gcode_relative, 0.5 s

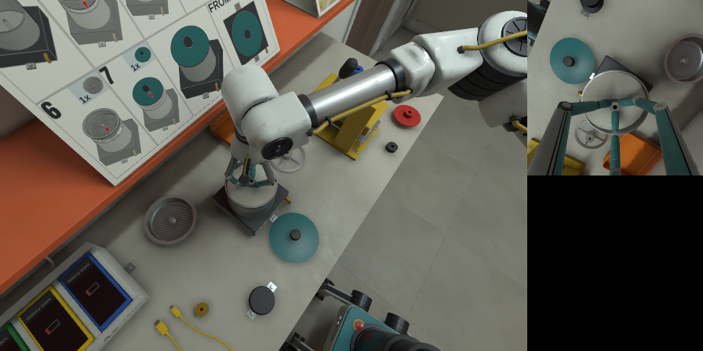R 658 -123 142, -2 0 -100, 100 -8 -2, 16, tips 0 -14 198, 13 6 199, -12 8 200. Camera 508 110 725, 20 -40 -89, -84 -53 5

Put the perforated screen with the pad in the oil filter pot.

G91 G1 X-0.1 Y0.2 Z-31.3 A0.0 B0.0 C0.0 S0.7
